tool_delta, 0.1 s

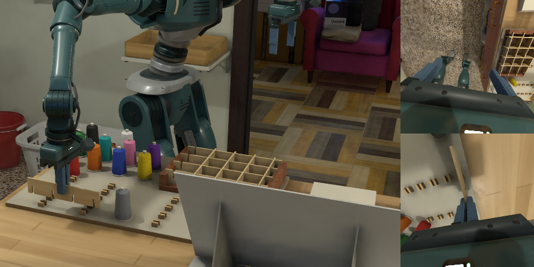R -303 702 1431, 0 100 0, -36 0 -93, 3. L 249 448 1879, 0 100 0, -51 0 -86, 110. Base. Camera 772, 1 36 93, 100 -3 0

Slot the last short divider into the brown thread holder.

R507488465500500517497 L500500500 B500500500
